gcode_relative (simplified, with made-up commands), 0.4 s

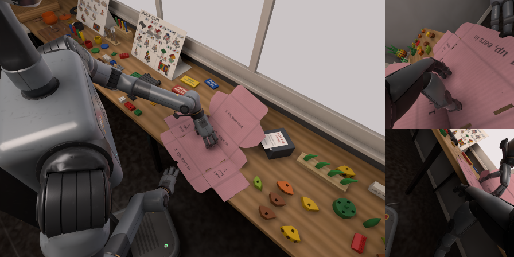R 256 -9 744, 18 2 -98, 51 85 11, 96, tips 17 -36 107, 32 130 106, 6 131 108, -21 131 104. L 493 128 822, 14 7 -99, -17 98 5, 75, tips 17 -1 124, 28 -91 124, 6 -93 125, -17 -93 121. Base. Camera 187 -426 1710, 25 56 -79, 91 -41 0

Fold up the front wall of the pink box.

T1 G91 G1 X12.6 Y1.4 Z35.2
T1 M100 (ring) 0.3 1.1 0.2
T2 G91 G1 X0.0 Y-0.2 Z-2.1 A0.0 B0.0 C0.0 S76.3
T2 M100 (index) 0.2 -1.0 0.4
